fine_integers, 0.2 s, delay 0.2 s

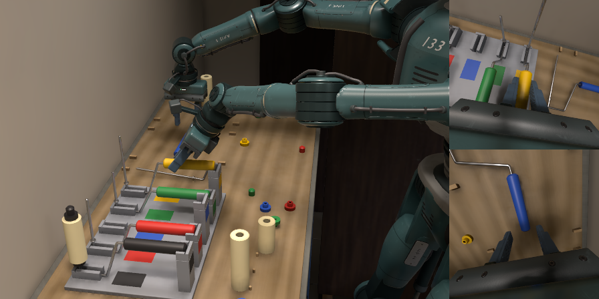R 579 -437 72, 0 0 -100, 95 -31 0, 48. L 613 -125 117, 57 -17 -81, -26 -97 2, 23. Base. Camera 589 1097 807, -6 -88 -48, -100 8 -2
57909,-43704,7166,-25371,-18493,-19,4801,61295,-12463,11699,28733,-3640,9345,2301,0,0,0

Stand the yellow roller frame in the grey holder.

57904,-43701,7170,-25371,-18495,-18,4801,61043,-12374,10860,28590,-3613,9733,49,1,-1,0
